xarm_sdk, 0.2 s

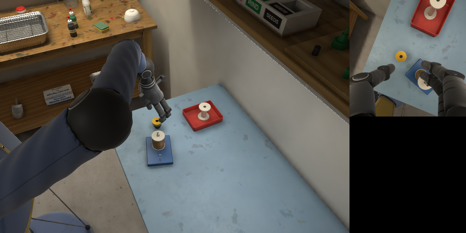R 699 217 149, 15 10 -98, 57 -82 0, 63, tips 0 -44 177, 15 42 178, -15 42 178. Base. Camera 612 -594 1017, 14 66 -74, 98 -20 1
arm.set_servo_cartesian([698.9, 216.8, 148.8, -179.9, -10.3, 34.6])
arm.set_gripper_position(354)
arm.move_thumb(0.0, -43.6, 176.7)
arm.move_index(15.2, 42.3, 178.3)
arm.move_middle(-15.2, 42.3, 178.2)
base.move(0.0, 0.0, 0.0)

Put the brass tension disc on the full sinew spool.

arm.set_servo_cartesian([703.4, 248.6, 117.3, -180.1, -3.6, 36.7])
arm.set_gripper_position(359)
arm.move_thumb(0.0, -43.9, 176.8)
arm.move_index(15.2, 43.0, 178.4)
arm.move_middle(-15.2, 42.6, 178.2)
base.move(-0.1, -0.1, 0.0)
